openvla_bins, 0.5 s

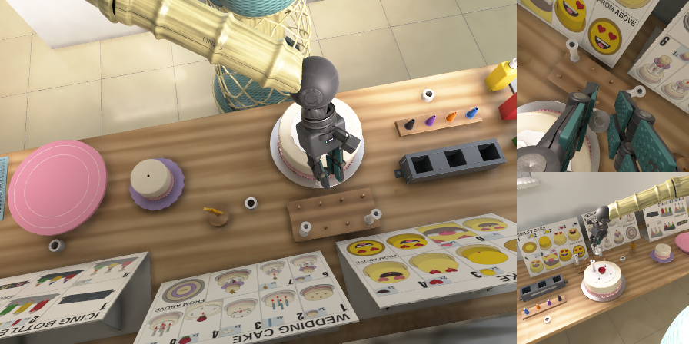R 151 2 736, 25 67 70, -88 46 -12, 23. Base. Camera 915, -6 -33 -94

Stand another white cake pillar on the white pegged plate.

115 53 143 127 125 121 0 128 128 128
